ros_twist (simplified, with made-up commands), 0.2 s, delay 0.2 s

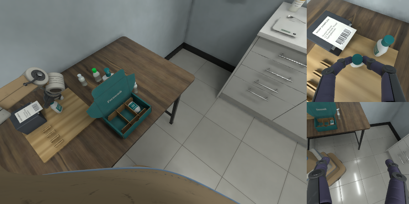R 271 -390 414, 52 44 -73, 69 -72 6, 126, tips 0 -74 146, 0 74 147. L 370 627 104, 0 62 -79, 100 0 0, 17, tips 0 16 145, 0 -18 146. Base. Head 12 57. Camera 82 14 731, 53 11 -84, 20 -98 0

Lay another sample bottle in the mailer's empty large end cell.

right_twist: {linear: {x: 0.000, y: 0.000, z: 0.000}, angular: {x: 0.00, y: 0.00, z: 0.00}}
right_gripper: {position: 0.126}
right_thumb: {thumb_x: 0.000, thumb_y: 0.000, thumb_z: 0.000}
right_index: {index_x: 0.000, index_y: 0.000, index_z: 0.000}
left_twist: {linear: {x: -0.013, y: -0.023, z: 0.102}, angular: {x: 0.08, y: -0.16, z: 0.00}}
left_gripper: {position: 0.002}
left_thumb: {thumb_x: 0.000, thumb_y: 0.000, thumb_z: 0.000}
left_index: {index_x: 0.000, index_y: 0.000, index_z: 0.000}
cmd_vel: {linear: {x: 0.000, y: 0.000}, angular: {z: 0.00}}
head: {pan: 0.00, tilt: 0.00}
